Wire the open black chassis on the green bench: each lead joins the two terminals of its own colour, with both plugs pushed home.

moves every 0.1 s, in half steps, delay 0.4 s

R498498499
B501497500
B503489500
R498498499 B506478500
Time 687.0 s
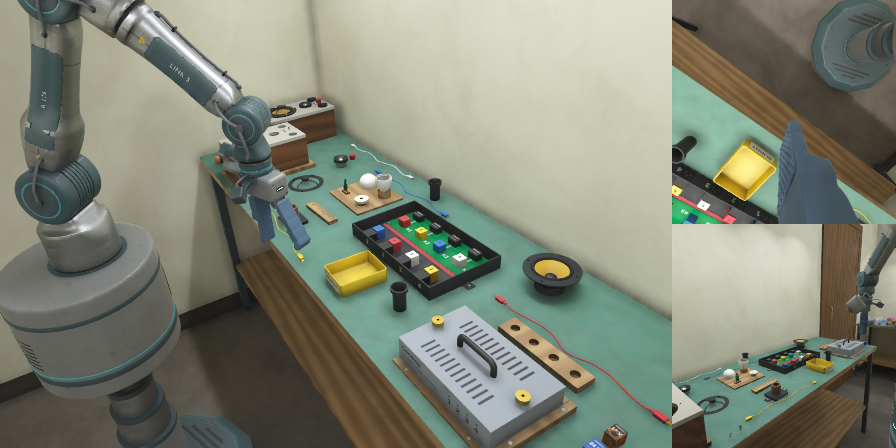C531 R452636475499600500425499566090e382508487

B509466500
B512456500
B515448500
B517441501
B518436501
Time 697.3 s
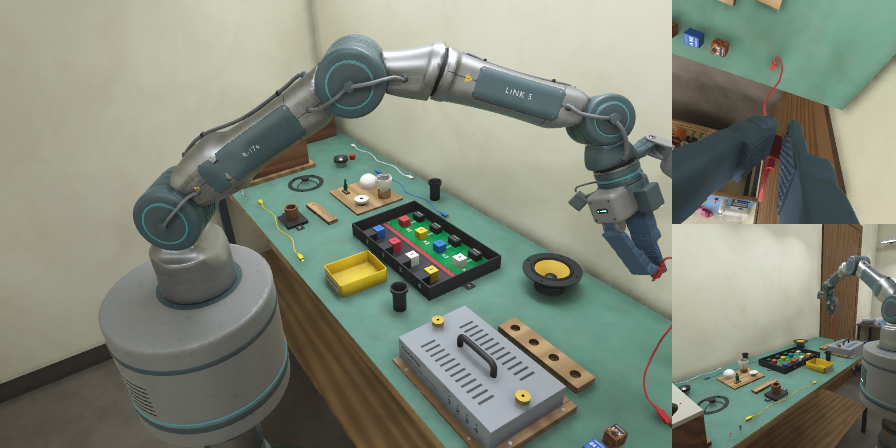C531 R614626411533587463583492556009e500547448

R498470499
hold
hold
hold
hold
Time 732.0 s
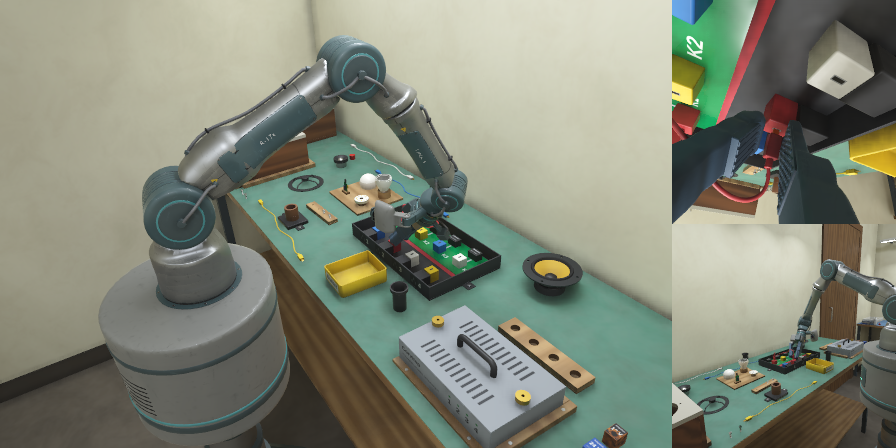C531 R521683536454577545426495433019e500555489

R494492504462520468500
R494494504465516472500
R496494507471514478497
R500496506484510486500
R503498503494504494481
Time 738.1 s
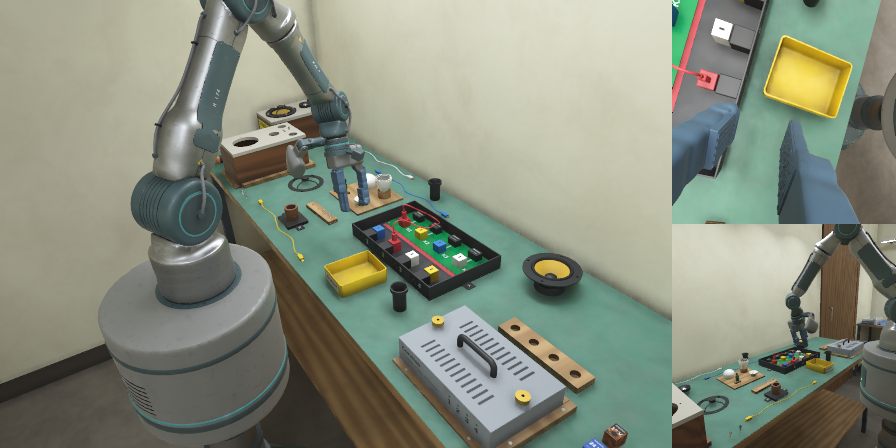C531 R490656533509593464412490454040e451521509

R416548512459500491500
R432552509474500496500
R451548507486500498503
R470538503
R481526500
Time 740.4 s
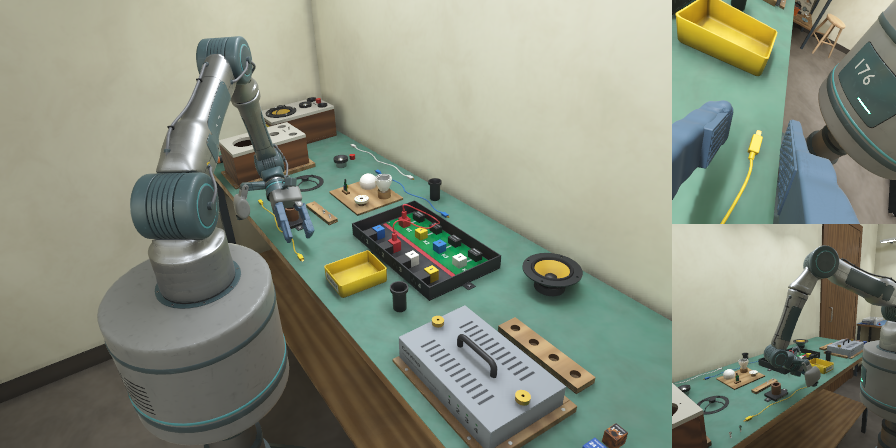C531 R454678538524551418410481462038e431559549

R503526492
R502520494
R500516494
hold
hold
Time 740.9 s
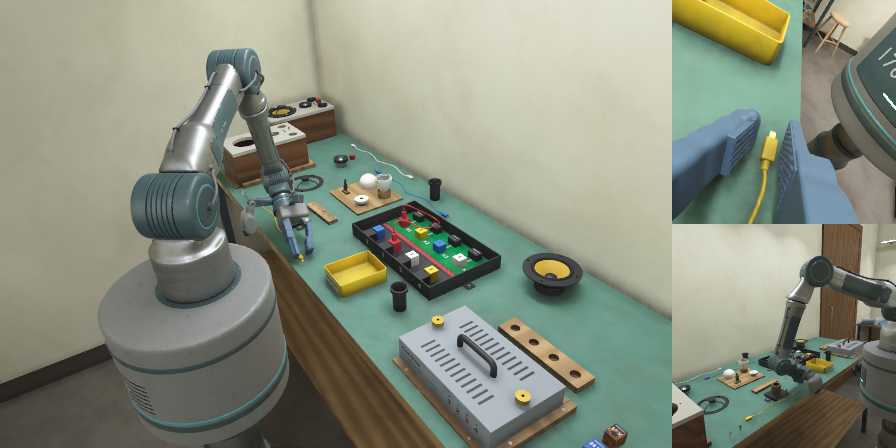C531 R457688534524552418410480461022e434566552

R498504499
R496496505
R495494509
R494496513499500504496
R494502504499500502500
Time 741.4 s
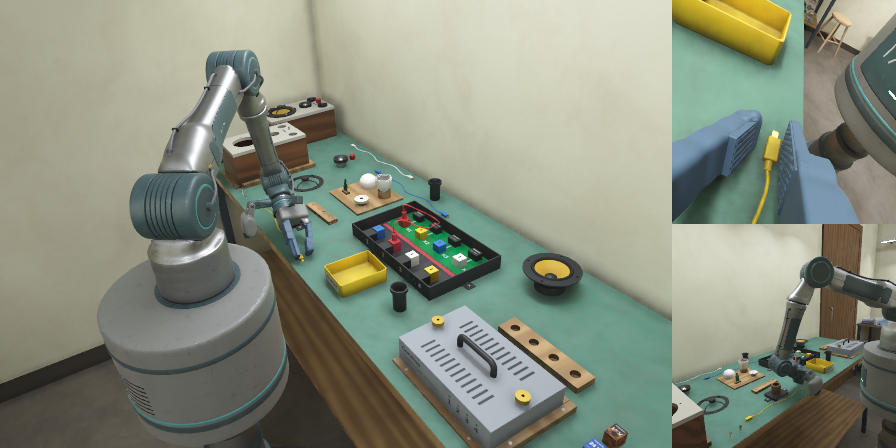C531 R458689534526552418410483461021e434567552

R498506499
R501506496
R501504496500500500482
hold
R499502496499500502500
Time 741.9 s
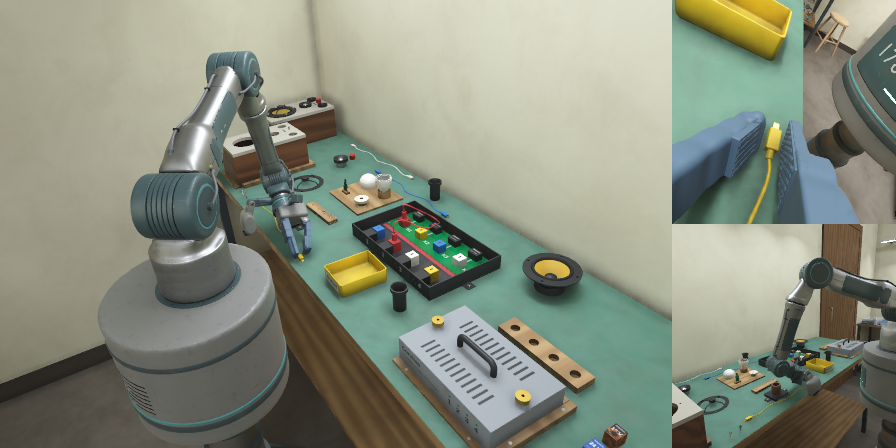C531 R457689536524552418410481461018e433568552

R499504496
hold
hold
R500502494502500501521
R500500494
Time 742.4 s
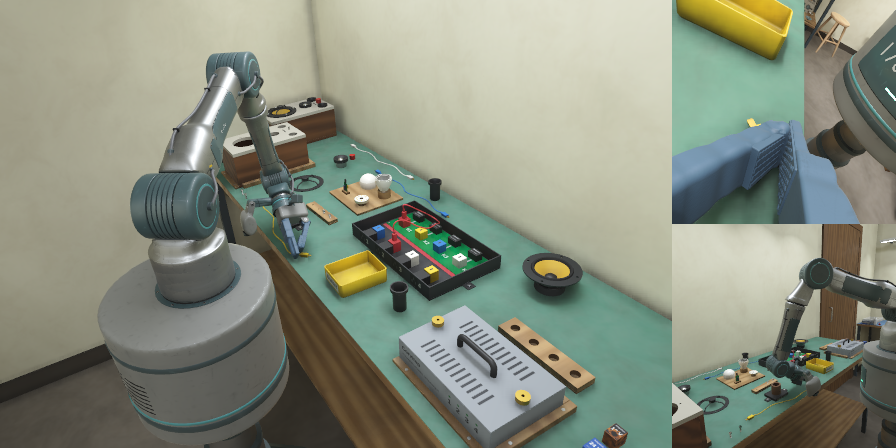C531 R457689537524551418410481461000e433568553

R500494494
R504482489
R512476483500500500513
R506454487
R496440499500500500512
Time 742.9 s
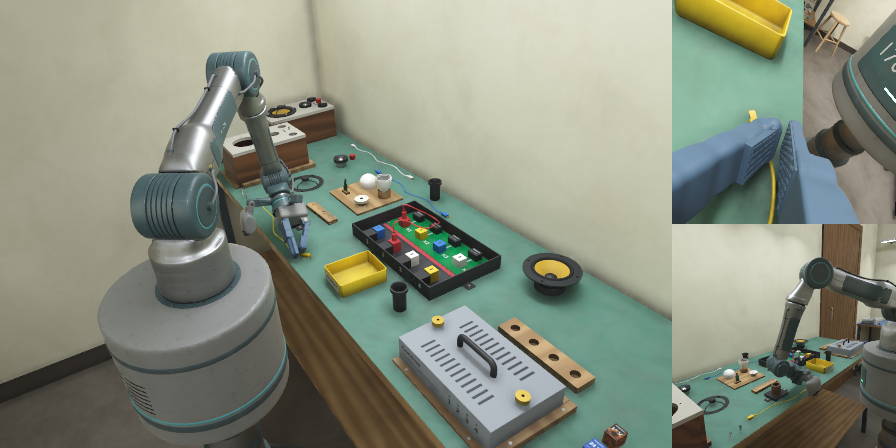C531 R456688536524552418410480461009e433568553

R489444513
R487460521
R489482522498500499503
R491498514
R496504507
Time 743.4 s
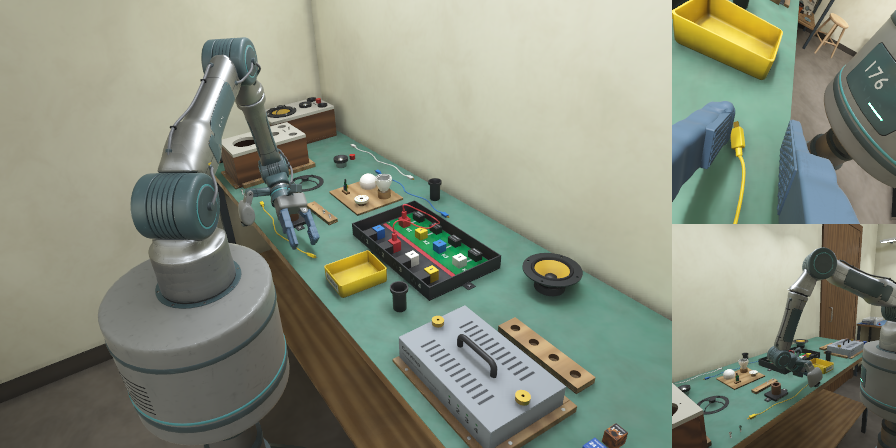C531 R457679535524552418410481461043e433560549

hold
hold
hold
hold
R508502494502492501496
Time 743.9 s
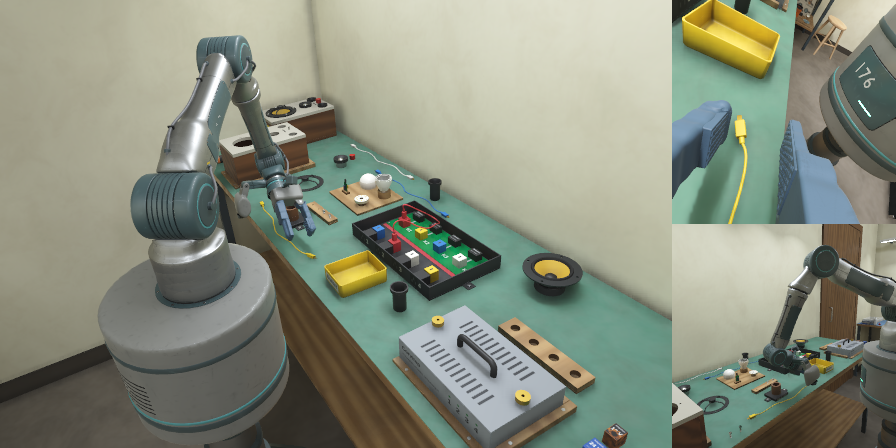C531 R455676540524551418410480461046e431558549

R516508489502484501489
R525514483500474500500
R529520482500468500492
R534522480500464500500
R536522480500464500496
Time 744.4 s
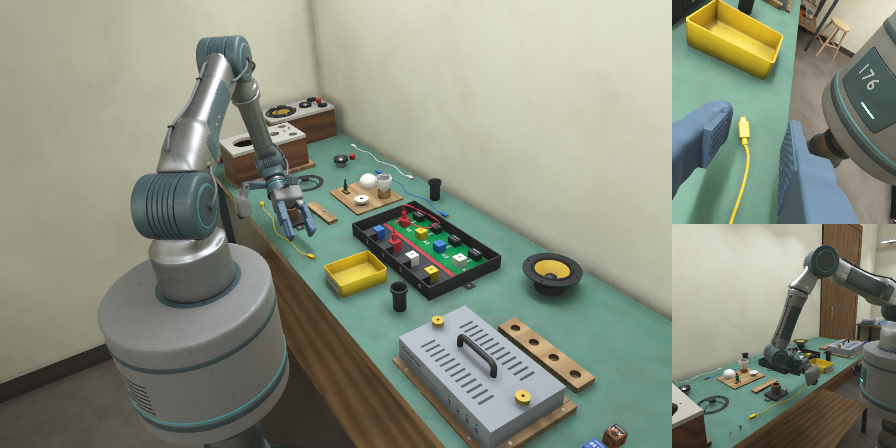C531 R456677539527552419411480458039e431558549

R529524482502470501500
R521528488502478501500
R513528492501488498500
R506526494
R502524494502498501500
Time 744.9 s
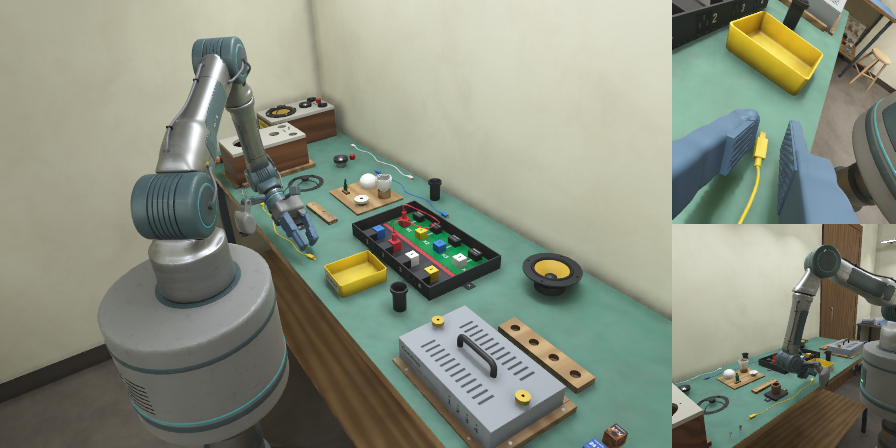C531 R464683535549552430427480435023e428559550

R502520494502500501497
hold
R500516494
hold
hold
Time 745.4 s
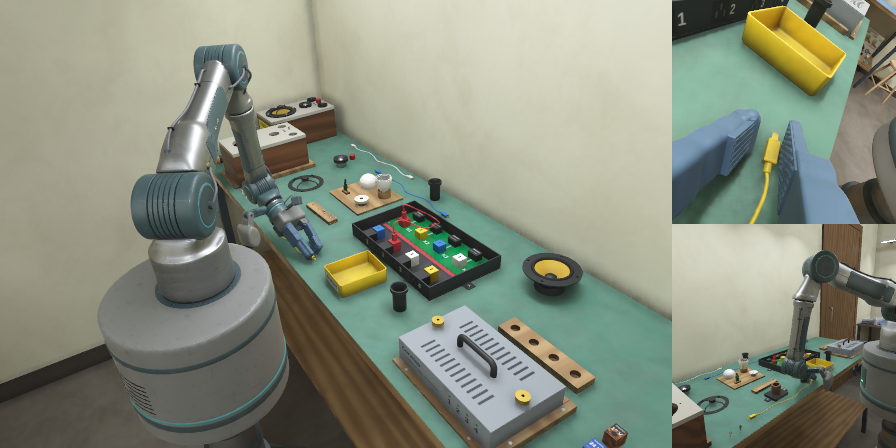C531 R466689534555552434432481429023e427563552

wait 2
R497504495
R497496497
R496494499
R496496501497500503497
R498502499
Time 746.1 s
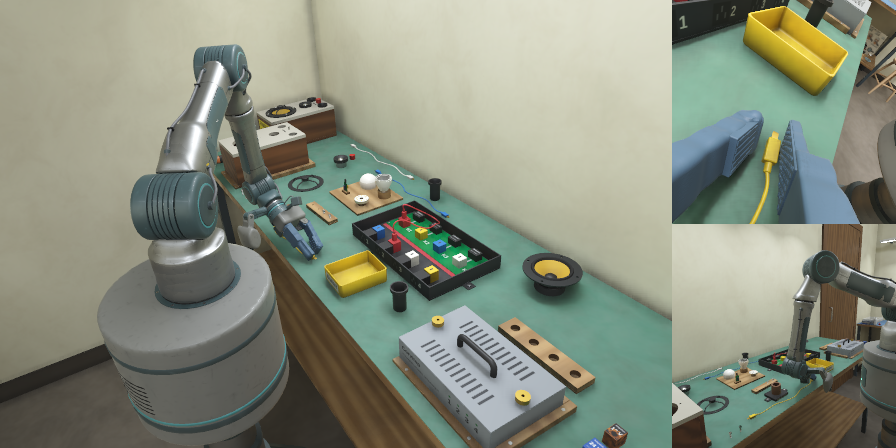C531 R467689534556552435432484429020e427564552

R499508496499500502500
hold
R499506496499500502483
hold
hold
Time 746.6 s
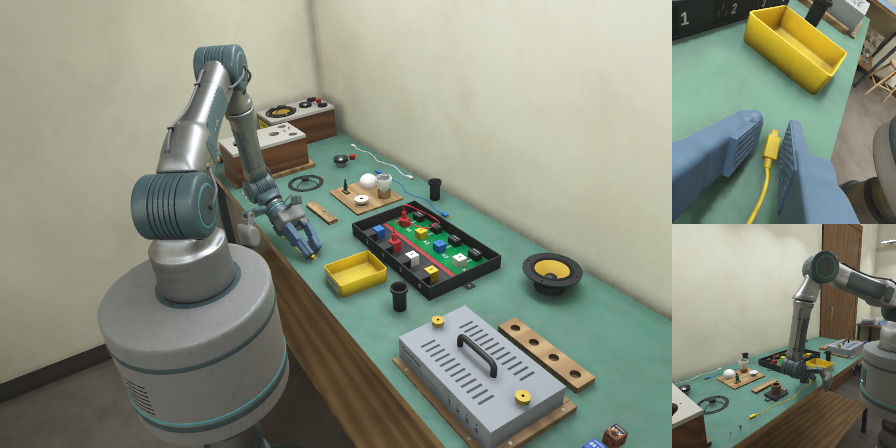C531 R466689535555552434432481429020e427564552

hold
hold
hold
R499486496
R498466499
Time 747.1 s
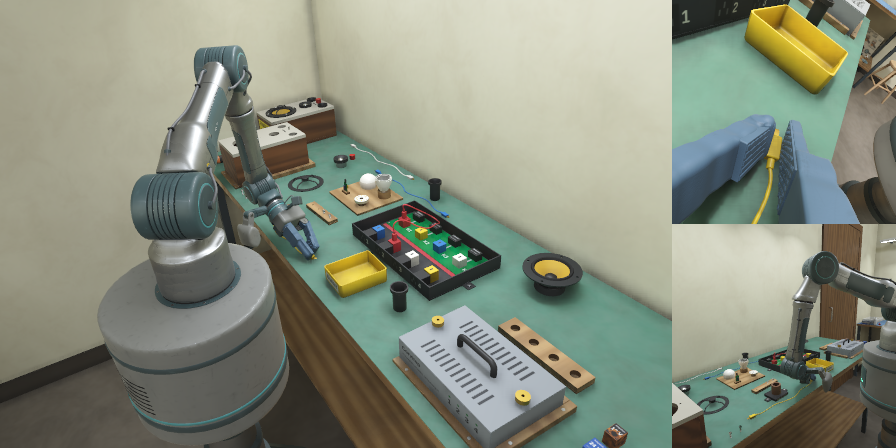C531 R466689535554551434432481429010e427564552

R493442515502500501500
R485432533503500503500
R474428553508500507500
R468428565516502516500
R463430572524504523500
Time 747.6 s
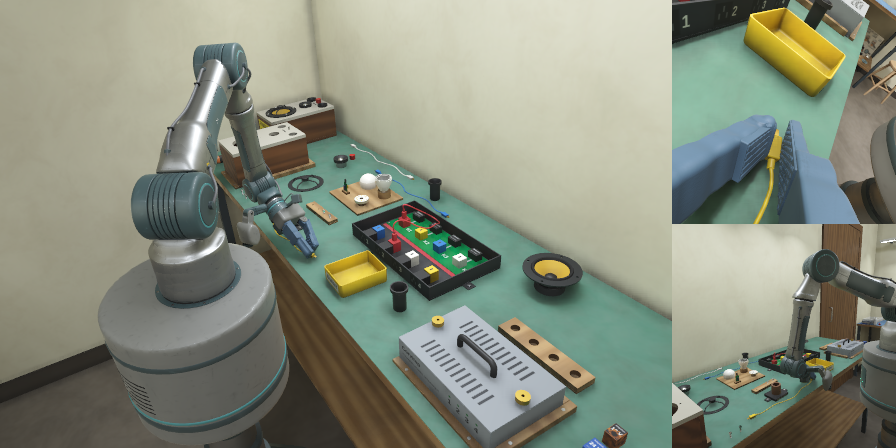C531 R466686535554552434432480429009e427561551

R462436576530504531500
R460440577535504535500
R459440579538504538500
R458440583540504538500
R457442585541504541500
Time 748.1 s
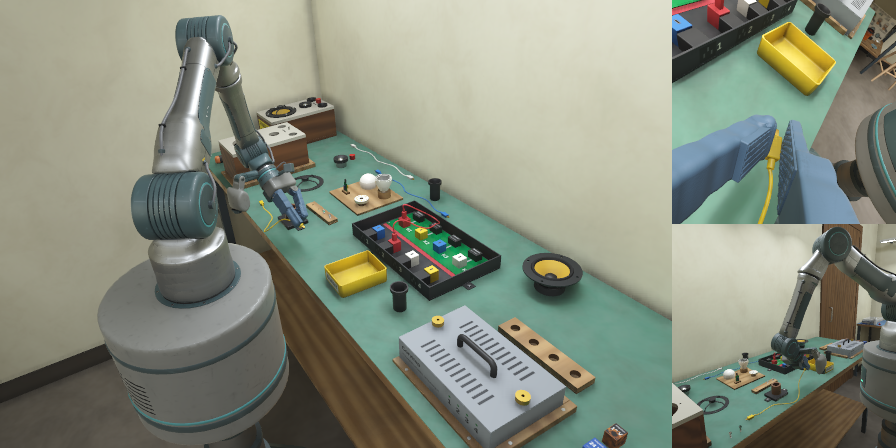C531 R459669549547564440434481428009e424544542

R457444585541504541500
R458442583543504542500
R457440585543504542500
R457438585543504542500
R457438587541504541500
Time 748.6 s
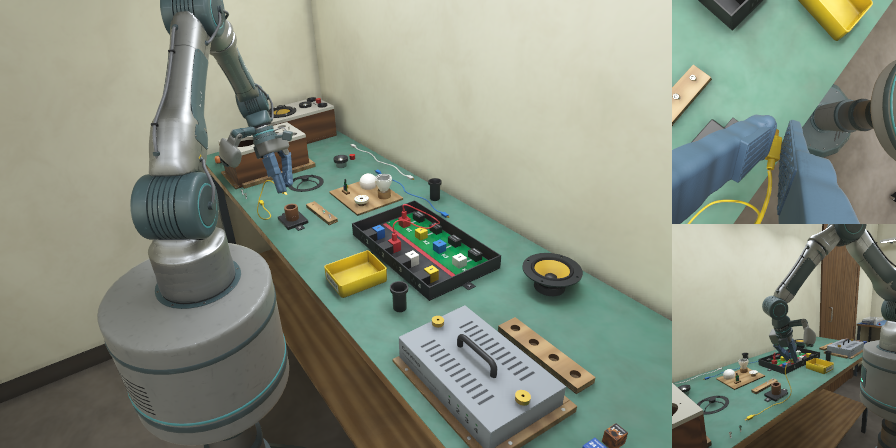C531 R448654570520591464437483424009e425527527

R455436584539504540500
R456432582538504538500
R459428579535504535500
R464422570530504531500
R470420558522502524500
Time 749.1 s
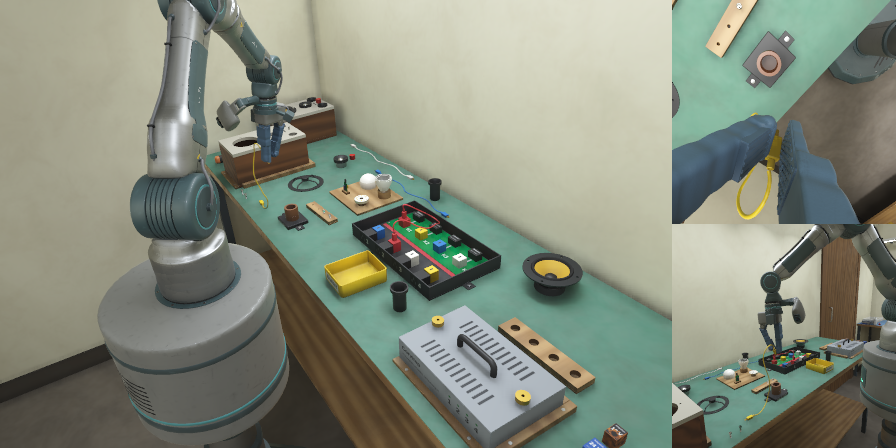C531 R436639593484599499440489421009e429520517

R482418534512502515500
R494422513506502506500
R498434499
R499452496
R501474498
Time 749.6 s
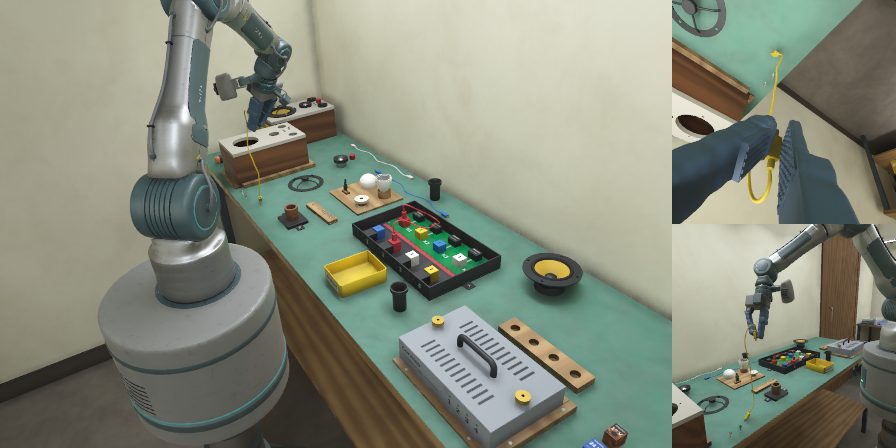C531 R426621612458587525440494420009e431519515

R501490498
hold
hold
hold
hold
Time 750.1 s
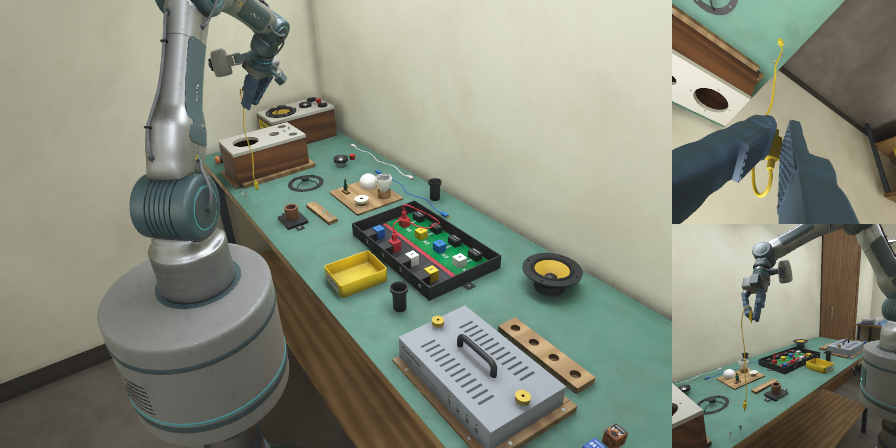C531 R425606614456585527439494421009e430516511

hold
hold
R503496492500498500500
R507496485500496500500
R513496475500494500500
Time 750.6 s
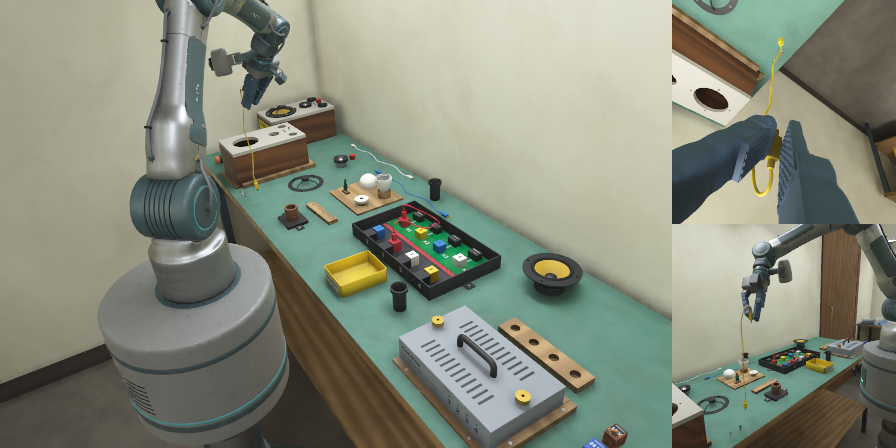C531 R425607614456585527439494421009e430516511

R515496467500492500500
R519494456500488500500
R526494447500486500500
R532494435500482500500
R537494426500478500500
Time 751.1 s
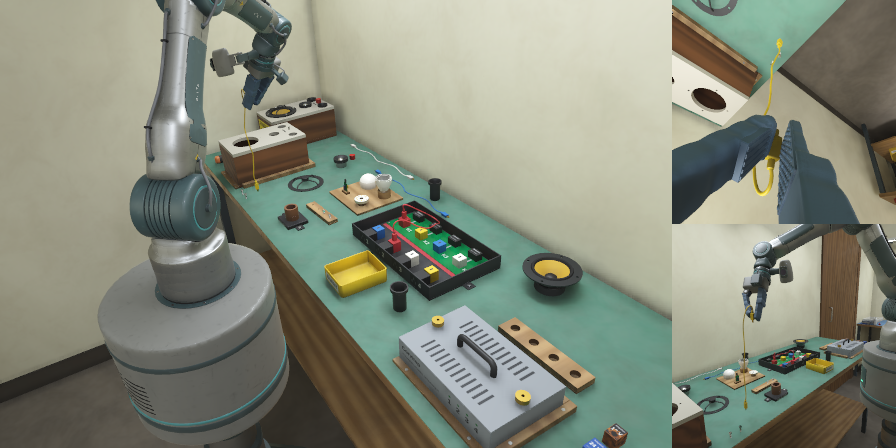C531 R427607612455585526441494419009e431516510

R541492415498476499500
R546492406499474497500
R550494401499470497500
R553496397498470499500
R554500400498472499500
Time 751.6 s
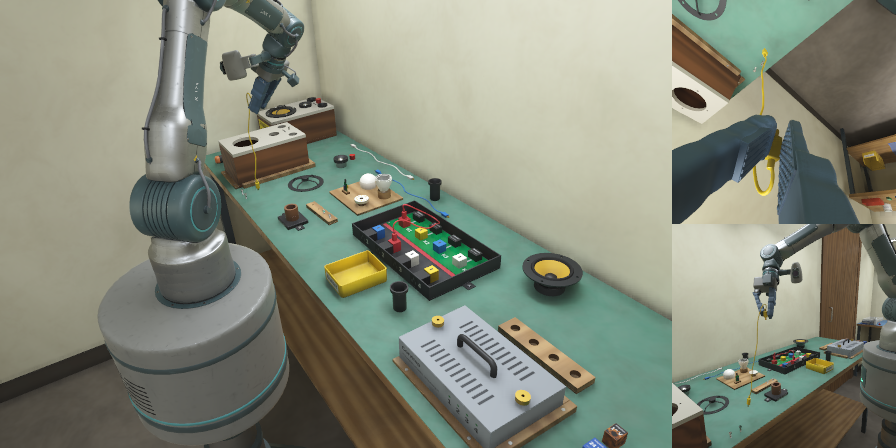C531 R434606598452585521453495412009e433512503

R552506406498476499500
R551510416498478499500
R550514424496482499500
R551518435499486497500
R552522444499488497500
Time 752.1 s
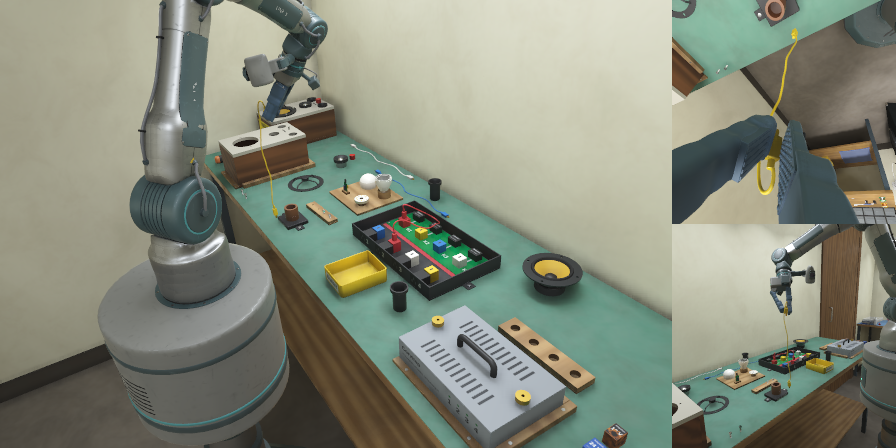C531 R447605574448585509476495403009e436509494

R555526455499492497500
R556530466498494499500
R557534475
R559536482
R561540487499504497500
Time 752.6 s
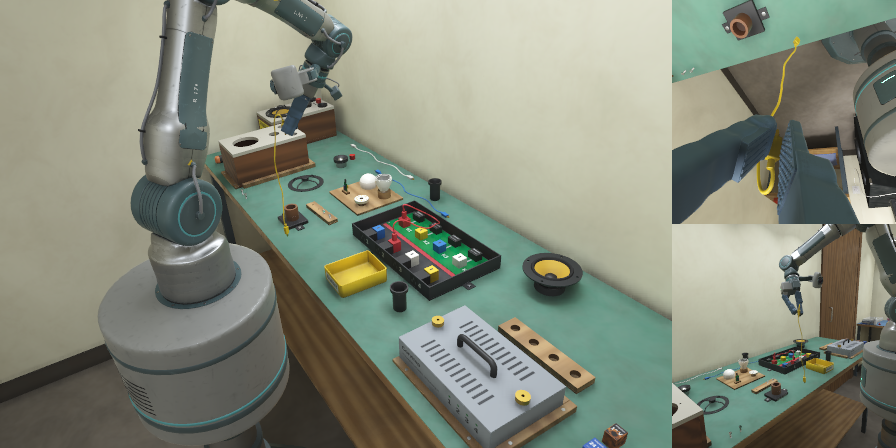C531 R460609556448585501490495401009e441509490

R563542487501508498500
R565546488501512498500
R569548489501514498500
R571552490501518498500
R570554487501520498500
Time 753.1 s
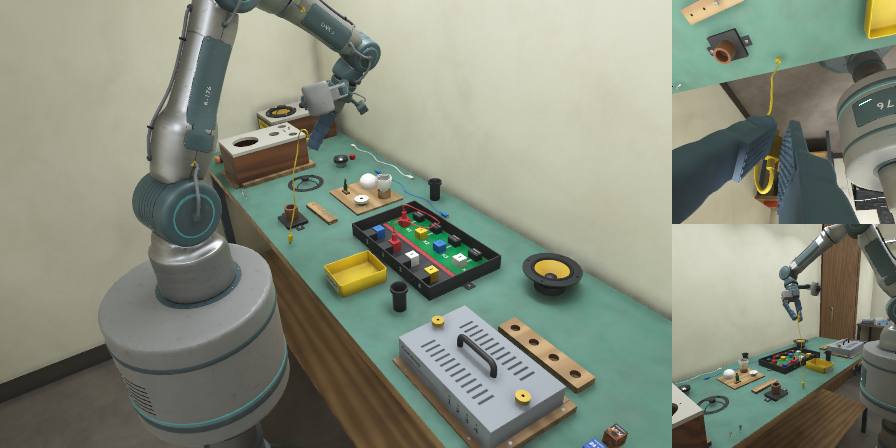C531 R476618550448585499492494400009e451514494

R570556485501524498500
R568558485499530497500
R568560487498536499500
R563558489500538500500
R564558492501538498500
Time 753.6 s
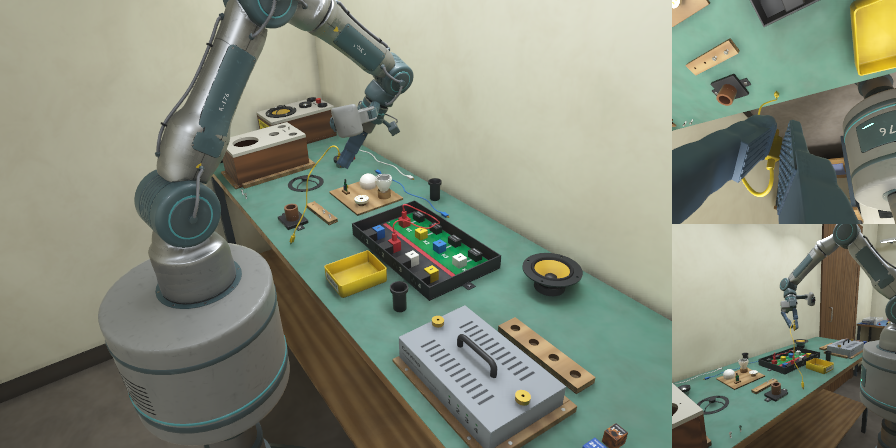C531 R494632548448585507479495402009e465522496

R563558494501538498500
R565558496501538498500
R568558497501538498500
R572562499501534498500
R573562501501528498500
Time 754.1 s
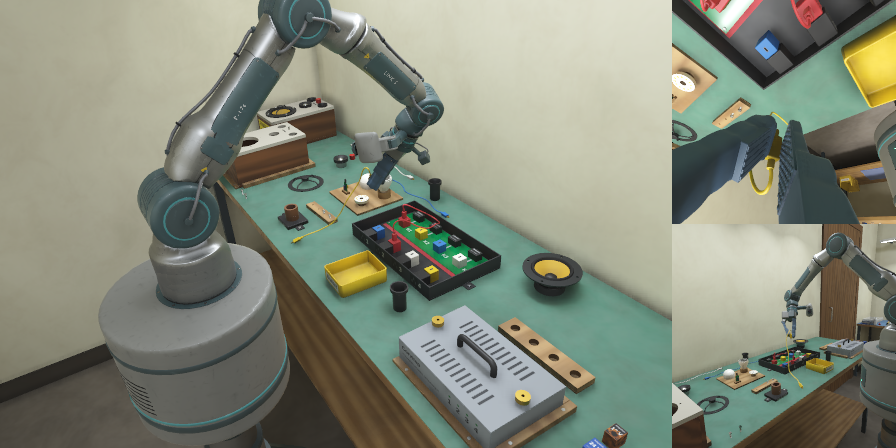C531 R512647545452585521450494413009e479531495

R571562502501516498500
R565558502
R548552501
R527540501
R510522501
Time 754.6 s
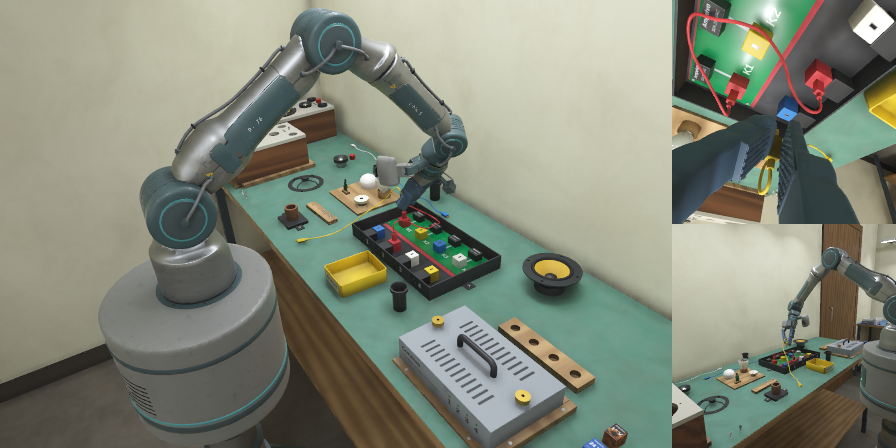C531 R530664545461585535426494433009e491544493

hold
hold
hold
hold
hold
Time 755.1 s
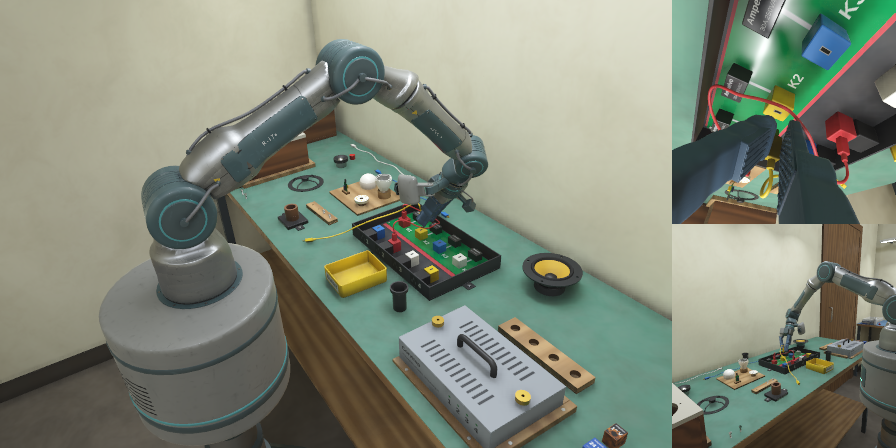C531 R541676545462585536425494434009e500557494

R493496502
hold
hold
hold
R498498499
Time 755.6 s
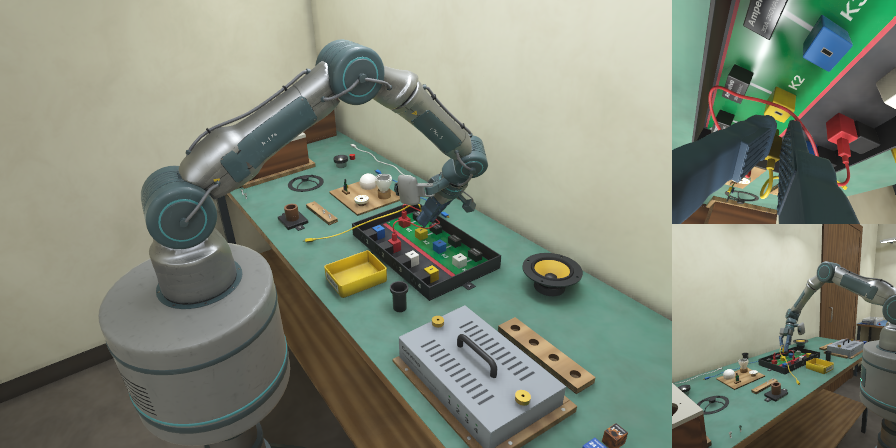C531 R541676545462585536425494434009e500557494

hold
hold
hold
R497506501
R497516501
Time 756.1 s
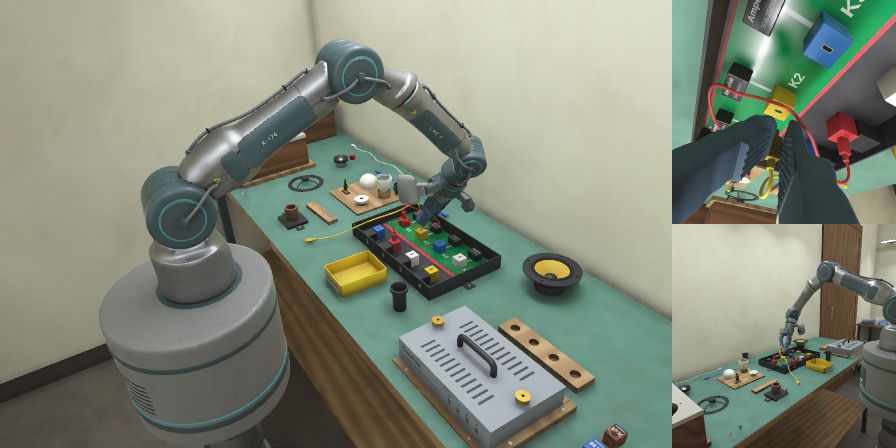C531 R541676546462585536425494434009e499557494

R497522501
R498518499
R498512499501502498500
R496508499
R496508501
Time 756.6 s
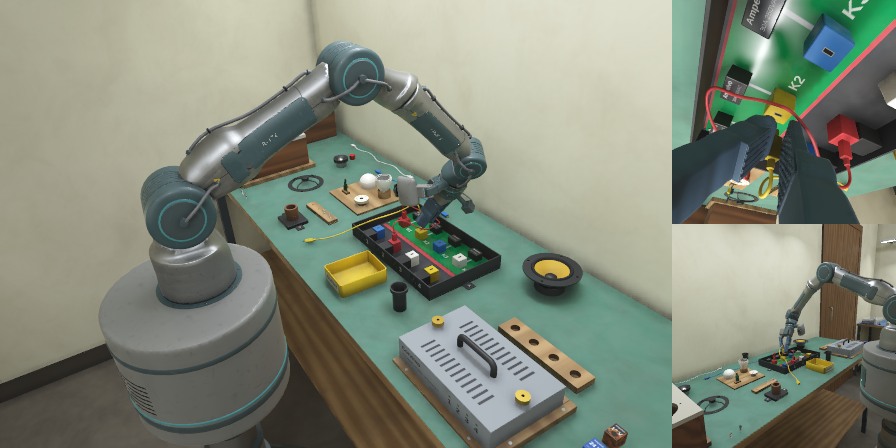C531 R541678546462585536425494434009e500558495

R497506501
R498504499
hold
R497502501498500499500
hold
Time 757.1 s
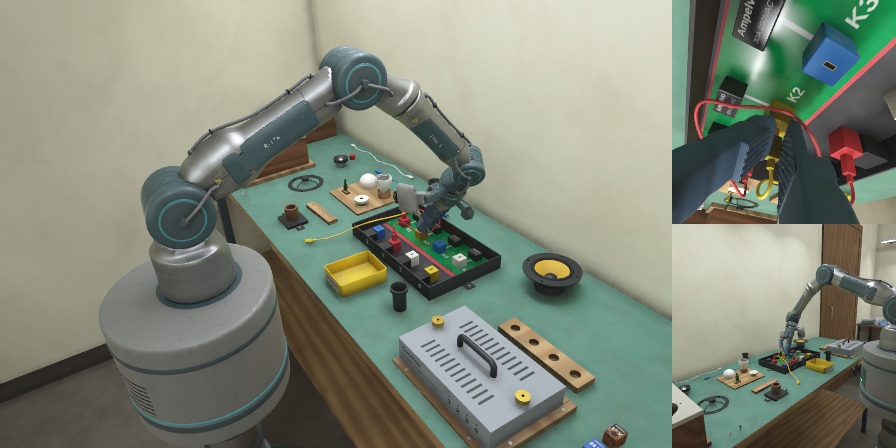C531 R541682546463585536424495435009e501561495

hold
hold
R497508501
R495514503
hold
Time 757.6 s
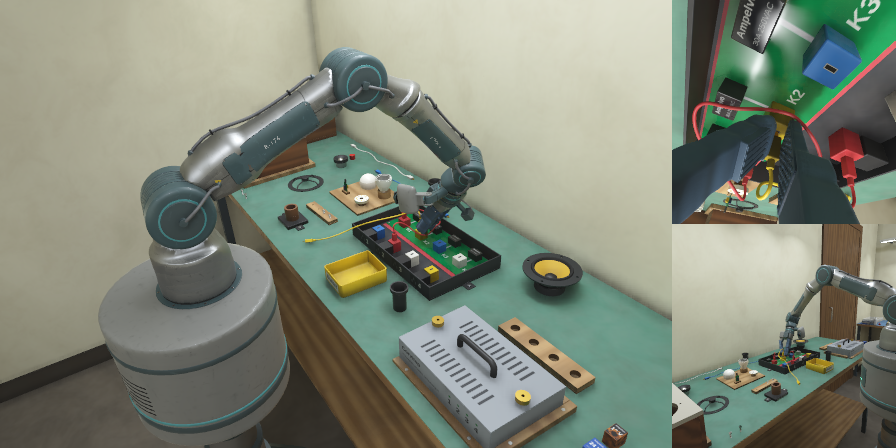C531 R541683546463586536424494435009e501561495

hold
hold
hold
hold
hold
